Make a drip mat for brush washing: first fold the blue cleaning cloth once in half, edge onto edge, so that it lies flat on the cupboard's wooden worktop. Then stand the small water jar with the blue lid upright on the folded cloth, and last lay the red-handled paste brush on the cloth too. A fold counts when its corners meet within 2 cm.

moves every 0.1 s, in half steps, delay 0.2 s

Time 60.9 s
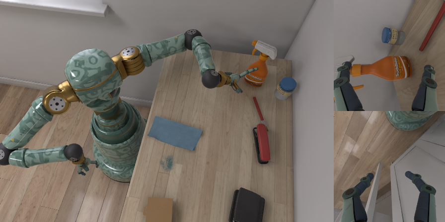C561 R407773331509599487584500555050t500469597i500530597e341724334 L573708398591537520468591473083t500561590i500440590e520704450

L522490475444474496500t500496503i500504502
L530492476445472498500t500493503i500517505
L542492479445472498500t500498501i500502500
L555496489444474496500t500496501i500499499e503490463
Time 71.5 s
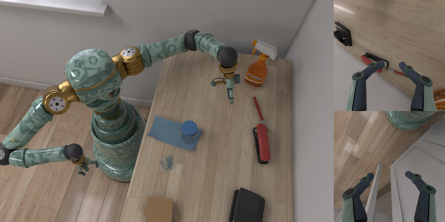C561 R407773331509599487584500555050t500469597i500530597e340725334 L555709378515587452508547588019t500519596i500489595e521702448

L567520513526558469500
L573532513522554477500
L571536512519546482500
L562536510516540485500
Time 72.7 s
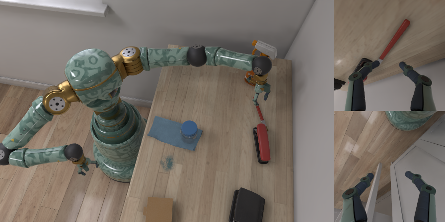C561 R407773331509599487584500555050t500469597i500530597e340724334 L586722384520594471582500557031t500521596i500480597e524700425

L494498502
hold
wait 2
L499520498t500497499i500505499
L502542493498498499500t500491498i500513497
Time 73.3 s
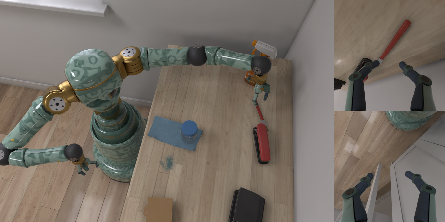C561 R407773331509599487584500555050t500469597i500530597e340724334 L585722384520594471582500557031t500521596i500480597e524700426

L503548495498496499500t500496499i500505499
L499544498t500501501i500498501
L498536499i500494502
L498526501
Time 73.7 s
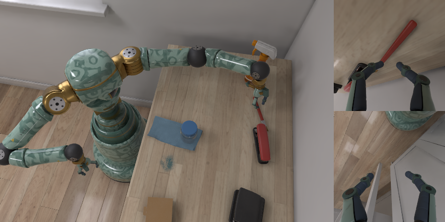C561 R407773331509599487584500555050t500469597i500530597e340724334 L586729383521593470581500558017t500515595i500487595e524704427

L498512501
L496502501
hold
Lt500494500i500505500
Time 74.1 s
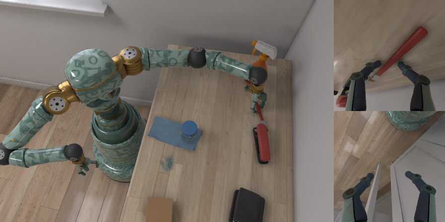C561 R407773331509599487584500555050t500469597i500530597e340724334 L586736382521593470581500558026t500519597i500482597e524706428

hold
Lt500494500i500506500
Lt500494500i500506500
Lt500494500i500506500
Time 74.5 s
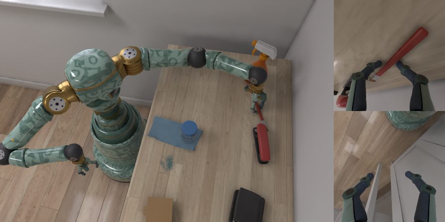C561 R407773331509599487584500555050t500469597i500530597e340724334 L586736382521593470581500558020t500515597i500484597e524706428

Lt500494500i500506500
Lt500496498i500506497
Lt500491495i500515492
Lt500485491i500523486
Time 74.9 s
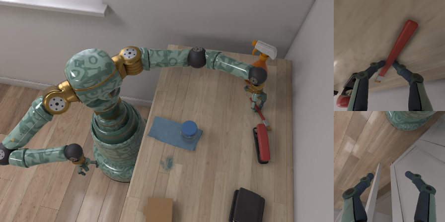C561 R407773331509599487584500555050t500469597i500530597e340724334 L586735382521593470581500558010t500510597i500489598e524706428

Lt500489495i500517492
L498496501t500494497i500510496
L496484501
L494472502
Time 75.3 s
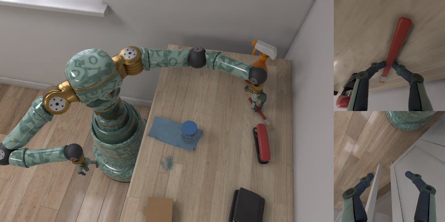C561 R407773331509599487584500555050t500469597i500530597e340724334 L586736382521593470581500558007t500509596i500491596e524706428

L493460504i500510496
L492454502
L494468502
hold
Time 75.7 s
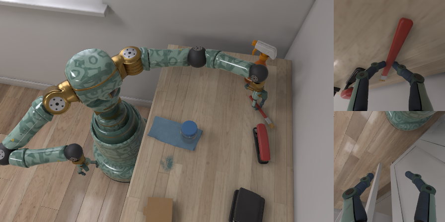C561 R407773331509599487584500555050t500469597i500530597e340724334 L586731382521593470581500558008t500510596i500490596e524704428

hold
hold
Re502504499 L480484510500488500500e499492525
L462468518500476500500
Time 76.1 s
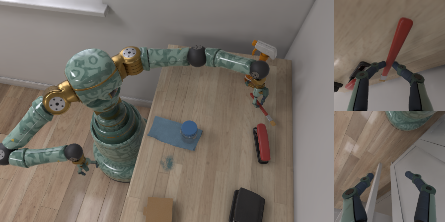C561 R407773331509599487584500555050t500469597i500530597e340724334 L586727383521593470581500558008t500510596i500490596e524703427

L445460519500470500500
L434458510502470501500
L420460493501480502500
L409464477500490500500
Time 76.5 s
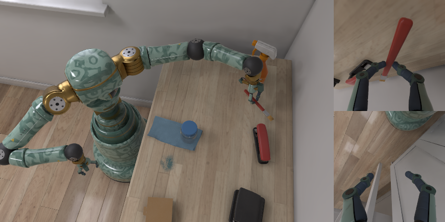C561 R407773331509599487584500555050t500469597i500530597e340725335 L579722385525593474572500569008t500510596i500490596e523702437

L404468467500494500500
L405472462500496500500
L404474460500496500500
L404472460500496500500
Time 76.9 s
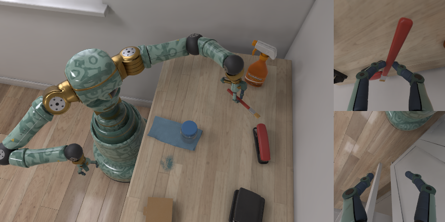C561 R407773331509599487584500555050t500469597i500530597e340725335 L560714381527593477564500577008t500509596i500490596e522701442

L405474462500496500500e501480470
L403476463498496501500
L402480465498494501500
L402486467501492502500
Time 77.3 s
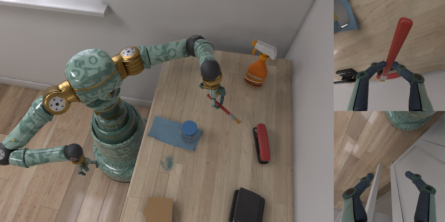C561 R407774331509599487584500555050t500469597i500530597e340725334 L540709372528593478562499579008t500509596i500490596e523699437

L401492470501490502500e494466454
L398496473500490500500e488450460
L398498475500490500500e483444457
L399500472500490500500e476442449
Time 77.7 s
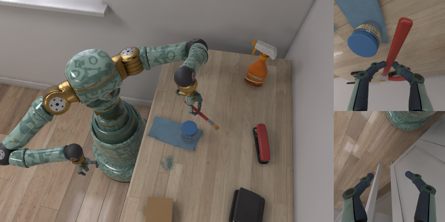C561 R407773331509599487584500555050t500469597i500530597e340725334 L519706365529594480557500582008t500509596i500490596e523693428

L400506474500490500500e472448444
L407516476498490501500e473466439
L433542487e485494452
L463566497e499516471
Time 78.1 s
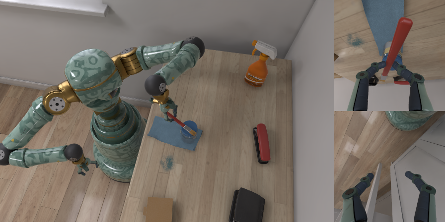C561 R407774331509599487584500555050t500469597i500530597e340725334 L497706359531593482551499586008t500509596i500490596e518681417

L486570502
L500564506
L504552507
L502540506
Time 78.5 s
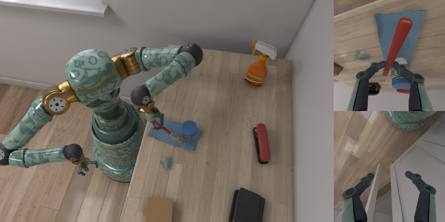C561 R407773331509599487584500555050t500469597i500530597e340725334 L487719357531593482549500587008t500509596i500490596e516682410

L501522504
hold
hold
hold
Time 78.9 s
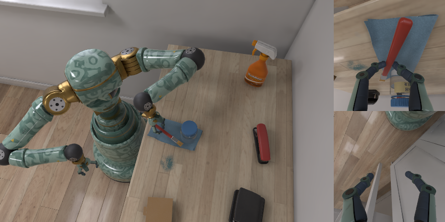C561 R407774331509599487584500555050t500469597i500530597e340725335 L487728358531593482549500587008t500509596i500490596e518687410

hold
hold
L503498503
hold
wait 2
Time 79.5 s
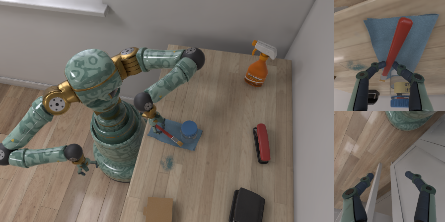C561 R407774331509599487584500555050t500469597i500530597e340725335 L488728358531593482549500587008t500509596i500490596e518687411

L503512503499500496500
L506524506498502492500
L507526508496504495500
L506524506497502497500
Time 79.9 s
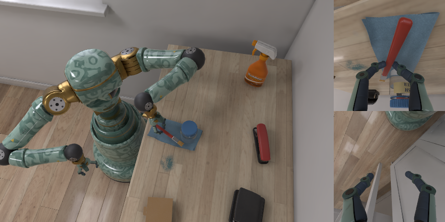C561 R407774331509599487584500555050t500469597i500530597e340725335 L488729358532593482549500587008t500509596i500490596e519687411

L504520505
L503514503t500495498i500508497
L501508504t500498499i500503499
Lt500501500i500499500
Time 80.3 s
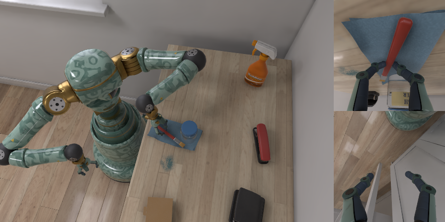C561 R407774331509599487584500555050t500469597i500530597e340725335 L490734359535592480550500586008t500509596i500490596e520690411

Lt500503500i500497500
Lt500505500i500495500
Lt500506500i500494500
hold
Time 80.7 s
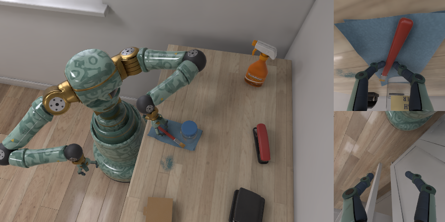C561 R407774331509599487584500555050t500469597i500530597e340725335 L490735359535592480550500586012t500511596i500489597e520691412

hold
hold
hold
L499478502
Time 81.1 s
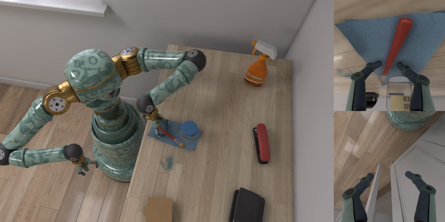C561 R407774331509599487584500555050t500469597i500530597e340725335 L490735359535592480550500586023t500517596i500483597e520691412

L497454505t500507500i500494500
L496434514500502500500t500519500i500482500e492466515
L495420525500506500500t500528500i500471500e494462529
L494418535501510504500t500524501i500473500e494468535
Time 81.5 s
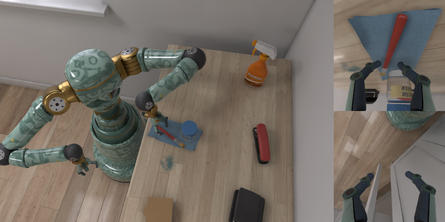C561 R407774331509599487584500555050t500469597i500530597e340725335 L490729359535592480550500586029t500520596i500480597e519689412

L494426542504512505500t500515500
L496436541504512505500t500507499
L495444539503512503500
L496454535503510503500
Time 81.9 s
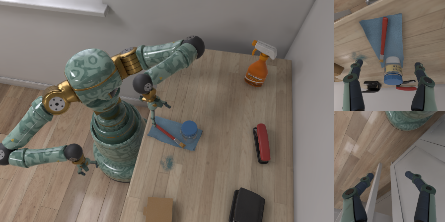C561 R407774331509599487584500555050t500469597i500530597e340725335 L488712367531593479557500582083t500548597i500451597e518682420

L498464528503508503500
L498478515
L498492507500502500500
hold
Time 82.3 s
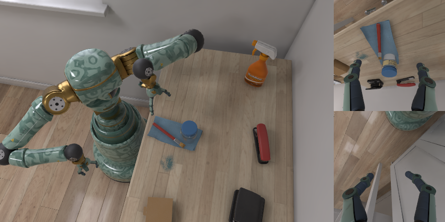C561 R407774331509599487584500555050t500469597i500530597e340725335 L488703373527594479562500578083t500550596i500450597e518680426

hold
hold
hold
hold
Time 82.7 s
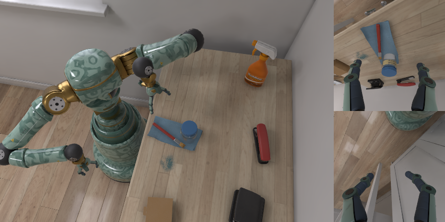C561 R407774331509599487584500555050t500469597i500530597e340725335 L488703373527594479563500578083t500550596i500450597e518680426

hold
hold
hold
hold
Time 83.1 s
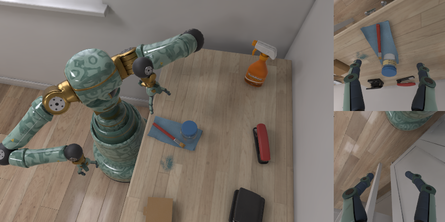C561 R407774331509599487584500555050t500469597i500530597e340725335 L488703373527594479563500578083t500550596i500450597e518680426

done
